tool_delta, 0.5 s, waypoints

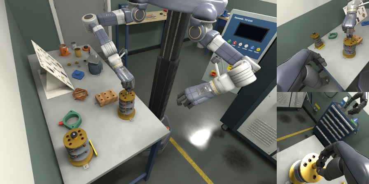R -21 568 677, 0 100 0, 82 0 -58, 20, tips 15 29 125, 24 65 125, 6 64 125, -10 43 56, -22 42 51. L 246 462 483, -8 94 33, 97 0 24, 28, tips 15 -25 125, 24 -68 126, 6 -69 126, -10 -40 66, -22 -39 60. Base. Camera 1613, 5 66 75, 100 -8 0

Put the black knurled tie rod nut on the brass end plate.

R499500520500500500485t502514496i498493498m500495498r500500500l501500500 L500500500500500500501t500500500i500500500m500500500r500500500l500500500
